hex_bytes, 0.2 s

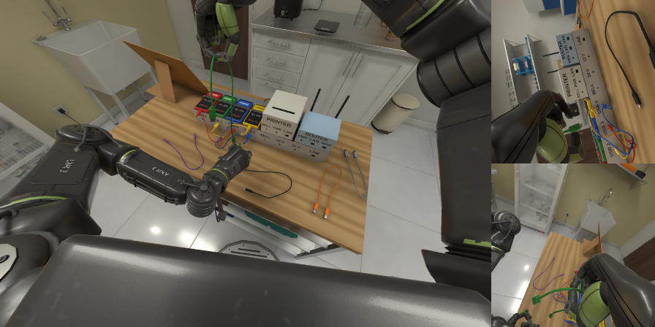R -61 169 362, -12 98 -14, -77 0 64, 0, tips 18 37 106, 19 51 108, 7 45 63, -10 43 56, -22 42 51. L -45 443 331, -25 44 86, -94 10 -32, 14, tips 18 -26 106, 18 -68 107, 6 -43 74, -10 -40 67, -21 -39 60. Base. Head 7 57. Camera 602, 0 84 55, 100 0 0

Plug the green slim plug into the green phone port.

800800800800800800FFF8008008008008008008008008008008008008008008007847818D37C07E67DADB8800800800800800800800800800800800800800800800800800800800800
